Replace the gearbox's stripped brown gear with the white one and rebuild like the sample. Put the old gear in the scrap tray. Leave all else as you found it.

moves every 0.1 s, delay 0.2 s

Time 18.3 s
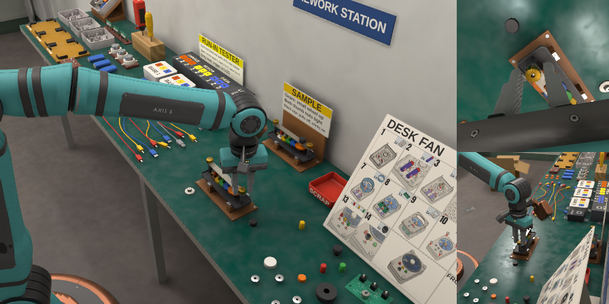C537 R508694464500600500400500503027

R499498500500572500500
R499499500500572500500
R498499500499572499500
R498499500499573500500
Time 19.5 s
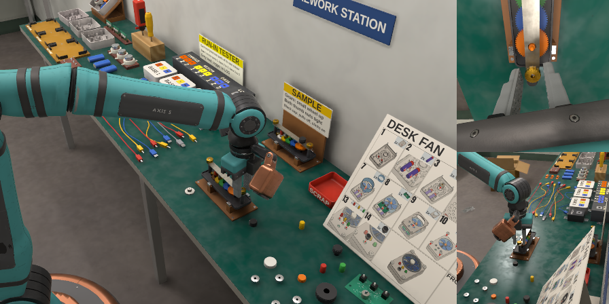C537 R508694464500600500582500557027

R499499500500572500500
R499499500500572500500
R499499500500572500500
R498499500500572500500
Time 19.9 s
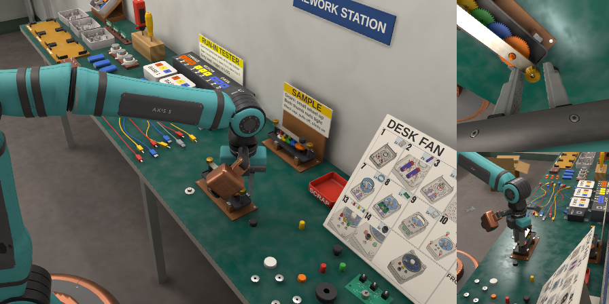C537 R508694465500600500597500477027

R498499500501560500500
R498498500501538500500
hold
hold
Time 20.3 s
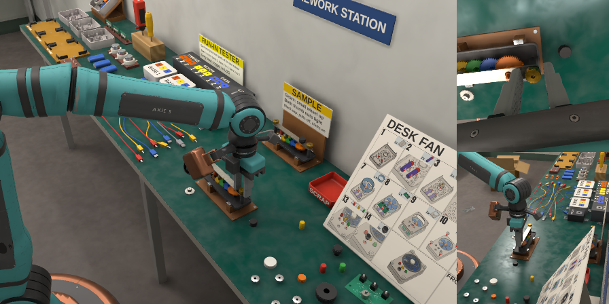C537 R508694465500600500553500415027

R499499500500500500473
hold
hold
R499499500
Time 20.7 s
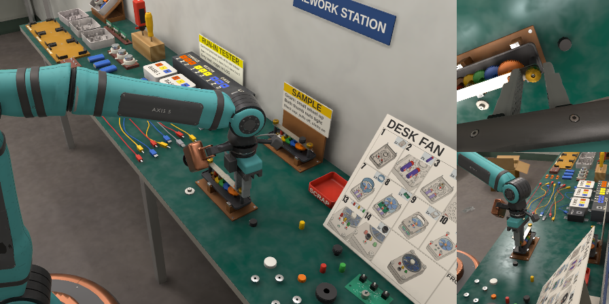C537 R508694464500600500546500411017

R499499500500487500500
R499499500500465500500
R499499500500444500500
R499499500500433500500
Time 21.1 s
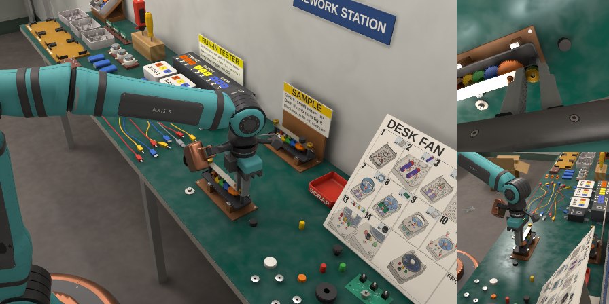C537 R508694464500600500552500415016

R499499500500429500500
R499499500500428500500
R499499500500428500500
R499499500500428500500
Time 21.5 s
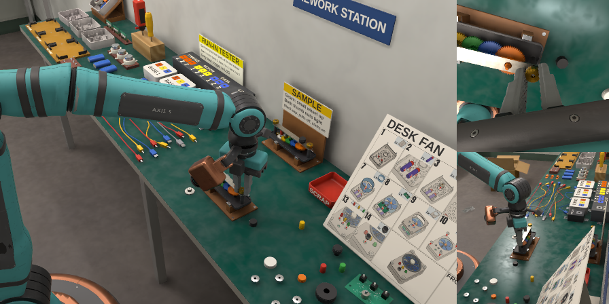C537 R508694464500600500597500474016

R499499500500428500500
R499499500500428500500
R499499500500428500500
R499499500500428499500
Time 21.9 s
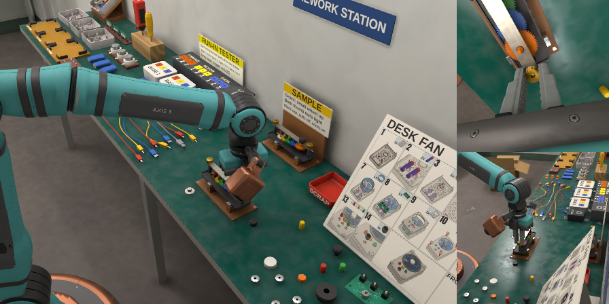C537 R508694464500600500584500554016

R499499500500428499500
R499499500500428499500
R499499500500428500500
R499499500500428500500
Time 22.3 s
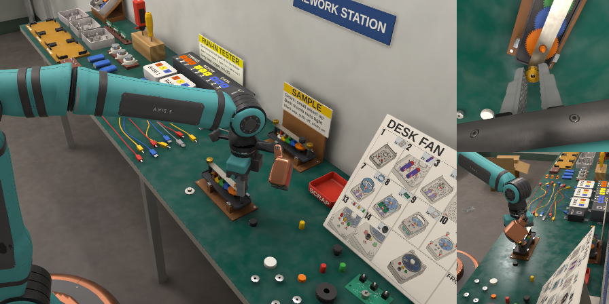C537 R508694464500600500516500599016

R499499500501428500500
R499499500501428500500
R499499500501428500500
R499499500501428500500
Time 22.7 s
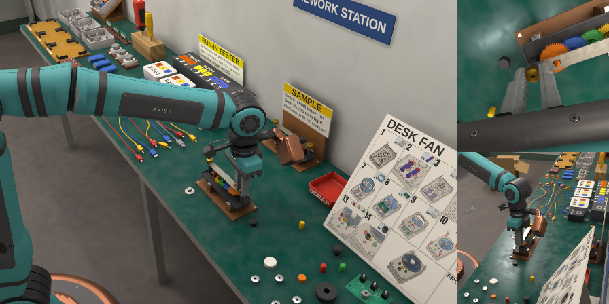C537 R508694464500600500438500578016

R499499500501428500500
R499499500500428500500
R499499500500428500500
R499499500500428500500
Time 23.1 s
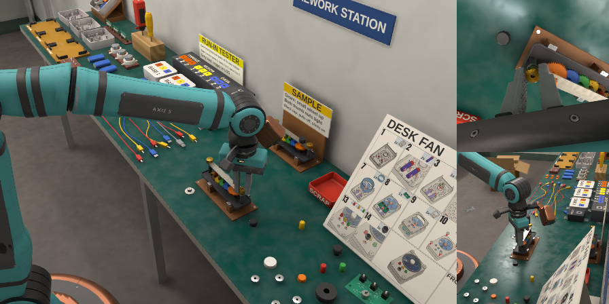C537 R508694464500600500400500506016

R499499500500428500500
R499499500500428500500
R499499500500428500500
R499499500500428500500
